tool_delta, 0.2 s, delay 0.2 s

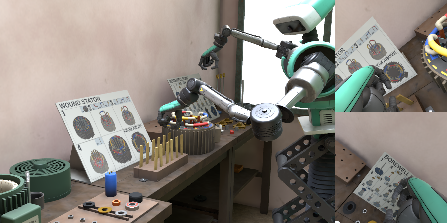R 224 186 2186, 11 99 -6, -88 12 46, 12, tips 18 28 107, 17 67 107, 7 43 74, -10 40 65, -22 39 59. L 5 369 1581, -10 99 4, 88 11 -46, 7, tips 18 -31 106, 18 -63 107, 6 -43 74, -10 -40 66, -21 -39 60. Base. Camera 1250, 0 18 98, 100 -1 0

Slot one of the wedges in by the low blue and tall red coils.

R500500500500500500501t500500500i500500500m500500500r500500500l500500500 L503503528500500501499t500499500i500501500m500500500r500500500l500500500 B500500500
